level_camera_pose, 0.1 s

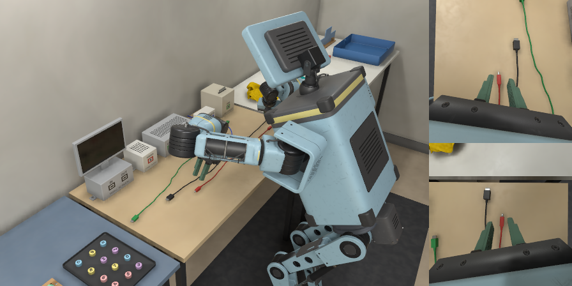R 281 1004 1808, 15 90 42, 94 0 -34, 31. L -60 1001 1327, -34 89 -30, -65 1 76, 31. Base. Camera 1076, 0 54 84, 100 0 0
R570751702515590542594500466031 L485750582466589470435501576031 B500500500

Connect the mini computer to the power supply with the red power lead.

R570751702515590542594500465031 L485751582466589470434501575031
